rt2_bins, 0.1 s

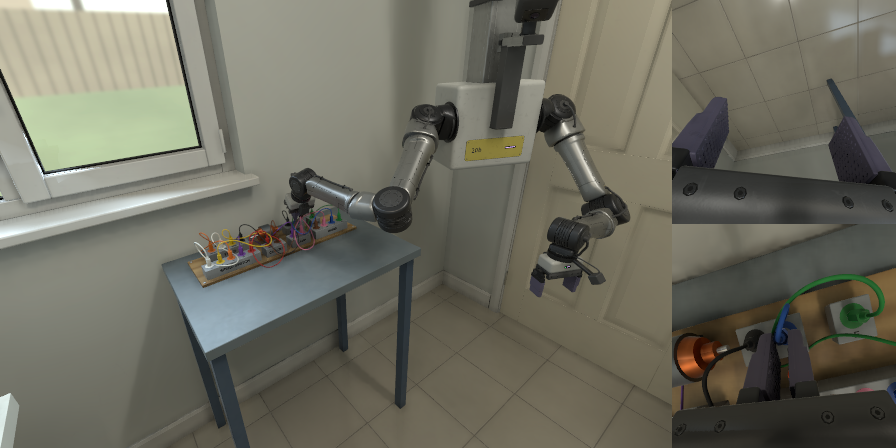R -4 -687 883, -49 -19 -85, -37 93 0, 11. L 449 7 766, 0 0 -100, 0 -100 0, 94. Base. Camera 1133 -692 1371, -90 12 -43, 15 99 -5

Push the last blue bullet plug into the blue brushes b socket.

0 127 129 131 128 128 144 255 128 128 128 128 128 128 0 128 128 128
